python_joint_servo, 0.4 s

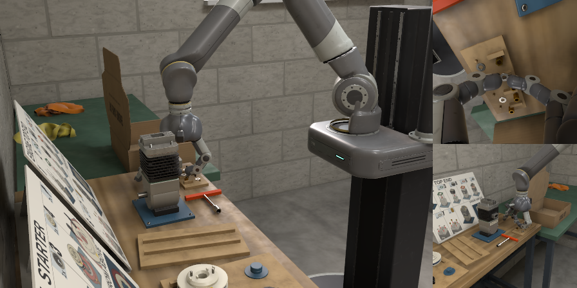R joints 39 27 33 112 -35 54 14, 544 -92 872, 0 0 -100, 93 -38 0, 6, tips 0 -16 158, 30 117 163, 0 13 160, -30 117 163. Torso joints 680. Base. Camera 898 1036 1364, -35 -88 -33, -92 38 -2
arm.servo_j([0.675, 0.477, 0.583, 1.962, -0.605, 0.940, 0.245])
arm.gripper.move(0.006)
arm.move_thumb(0.000, -0.016, 0.158)
arm.move_index(0.030, 0.117, 0.163)
arm.move_middle(0.000, 0.013, 0.160)
arm.move_ring(-0.030, 0.117, 0.163)
torso.move(0.680)
base.move(0.000, 0.000, 0.000)

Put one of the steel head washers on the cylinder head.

arm.servo_j([0.687, 0.440, 0.597, 1.949, -0.587, 0.990, 0.205])
arm.gripper.move(0.000)
arm.move_thumb(0.000, -0.014, 0.157)
arm.move_index(0.030, 0.105, 0.171)
arm.move_middle(0.000, 0.008, 0.158)
arm.move_ring(-0.030, 0.104, 0.172)
